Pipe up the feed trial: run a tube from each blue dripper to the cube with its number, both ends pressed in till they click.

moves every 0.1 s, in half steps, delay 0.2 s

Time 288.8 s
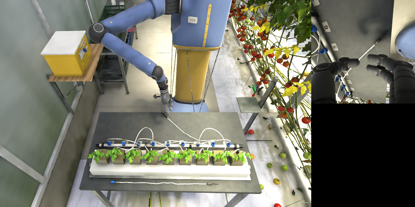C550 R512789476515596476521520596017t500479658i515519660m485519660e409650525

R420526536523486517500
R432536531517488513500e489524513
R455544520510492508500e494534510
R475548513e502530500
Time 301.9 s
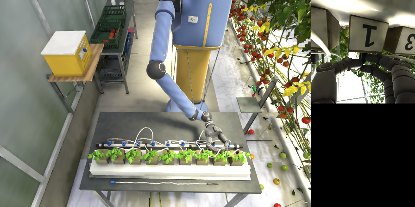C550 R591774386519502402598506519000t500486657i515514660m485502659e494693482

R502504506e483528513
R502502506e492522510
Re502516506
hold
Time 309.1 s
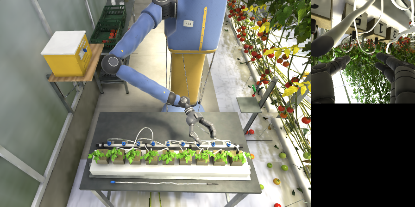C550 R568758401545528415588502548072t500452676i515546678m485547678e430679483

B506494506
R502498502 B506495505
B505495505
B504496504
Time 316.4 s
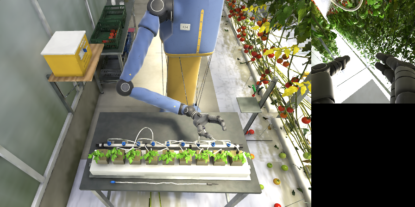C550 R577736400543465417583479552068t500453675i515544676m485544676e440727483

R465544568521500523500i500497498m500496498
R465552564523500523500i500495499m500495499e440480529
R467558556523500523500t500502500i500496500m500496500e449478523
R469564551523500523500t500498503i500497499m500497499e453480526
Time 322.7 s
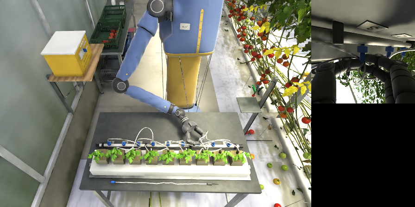C550 R567799414547513413588500547000t500486657i515510659m485503659e431735495

R502532506
R502524506
R502508504i500478487e500502500
R502500504e500498498
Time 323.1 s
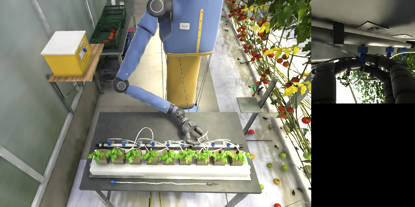C550 R567800414547514413588500547000t500486656i515511659m485501658e431735495

R504500504
hold
hold
R504500504t500520486i500481488m500486490
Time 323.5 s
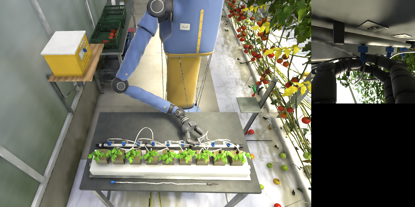C550 R567799414547515413588500547000t500487656i515511659m485502658e431734494

R504498502t500508494i500493494m500500496
Rt500492502i500509499m500517501
R502496504t500485503i500516501m500525503
R499496512t500483503i500516501m500526503
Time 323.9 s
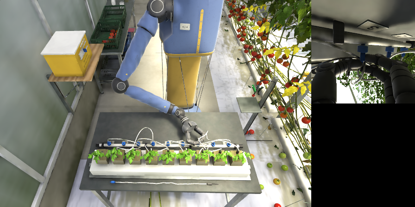C550 R567799414547514413588500547000t500487656i515512659m485502657e431734495

R493496520t500488502i500515502m500516502
R485494525t500496500i500510501
R478492531502500500500t500501500i500504501m500501501
R474490539504500502500i500498500m500499500
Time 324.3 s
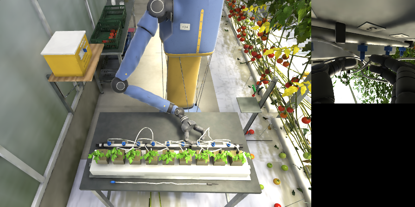C550 R565799417547514413588500547035t500471659i515528660m485528660e430734496

R468486544504500504500i500496500m500498500e461482516
R464480546506500504500i500496500e455474516
R464474544506500502500e451472520
R466472540506500502500m500499500e453472520
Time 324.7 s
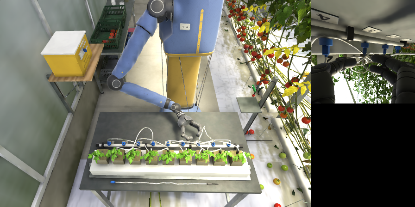C550 R558796426547518413588500547033t500472659i515528660m485528660e422732500

R472472533504500502500e461474514
R487480517502500502500e478484509
R498492506e490494504
hold
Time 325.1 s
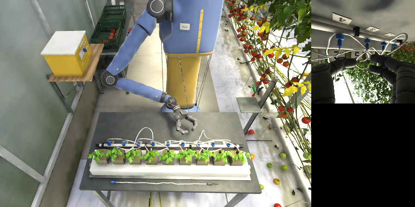C550 R551791434546523414588500547032t500472659i515527660m485527660e413726503

R502498500
hold
hold
hold
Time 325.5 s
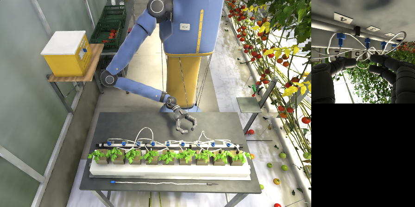C550 R551791433546523414588500547032t500472659i515527660m485527660e412726504

hold
hold
R470480507502500502500t500496500i500503500m500504500
R435462511504498506500t500490503i500512506m500512506e431438523
R415452514507496514500t500486511i500515515m500515515e411404526
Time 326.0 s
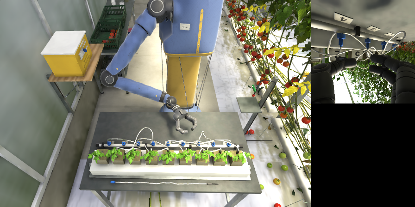C550 R551791433546523414588500547032t500472659i515527660m485527660e412726504

R411450514513494521500t500485517i500511514m500511514e405382527
R411450512517494523500i500506509m500505509e404370533
R417450510519492525500t500495507i500505505m500505505e412366540
R421452510519490525500e420364546
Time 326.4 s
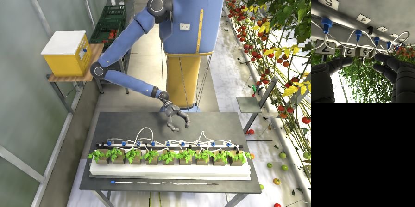C550 R534782436545532417587506550060t500459669i515541673m485541673e395707509

R425454510519490525500
R425456508519490523500
R427458508519490523500t500499500
R427456508519490523500t500498500
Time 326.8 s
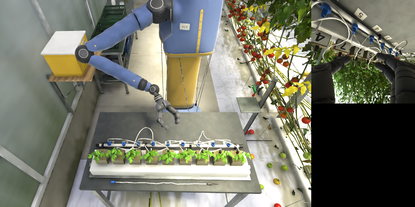C550 R516772438543550425581515556070t500454676i515546678m485546678e378680519

R427456508519490521500e469416551
R425456508521488521500t500499500e472422549
R424454508523488523500e476434543
R416450508523486525500e484442541
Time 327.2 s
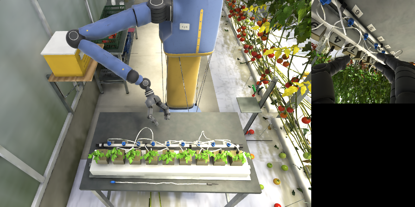C550 R499764440539565435574520564072t500452676i515546678m485546678e369661531

R410446508525484525500
R407442509527484523500
R409444510527484523500
R410444508527482523500
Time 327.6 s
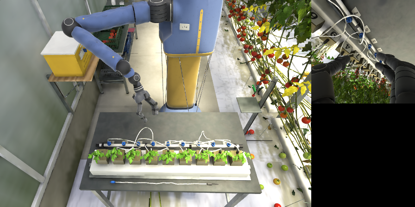C550 R480754442533580450562521575072t500452676i515546678m485546678e364649542

R410444506527480523500e502464496
R412446506527482521500e505462488
R414444508527482519500
R414444508527480519500
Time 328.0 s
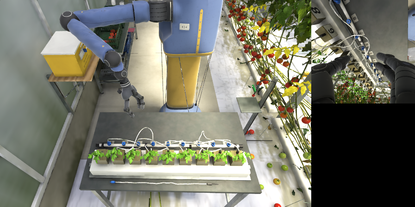C550 R459742445525592471548515587072t500452676i515546678m485546678e363642546

R422448506525482517500
R444460503519486513500
R462470502516490509500
R468474502514492509500
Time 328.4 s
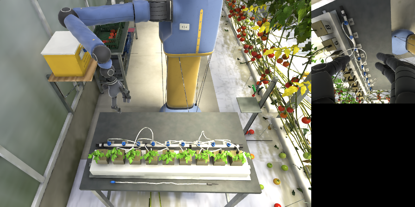C550 R439732447515598491533503594072t500452676i515546678m485546678e365636543

R470476501512492507500e511474477
R470478501512492507500e513454479
R468474500510492506500e515438485
R466472502510492506500e517438485
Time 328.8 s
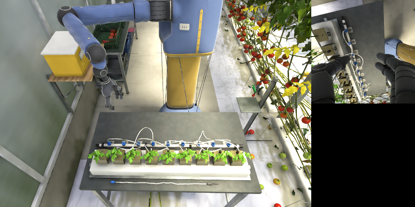C550 R430726447511599502526495596072t500452676i515546678m485546678e366631538

R466472504512492507500e519440483
R464472502512492507500e523438479
R458462498510494504500e525434483
R446444493508494504500e526424491
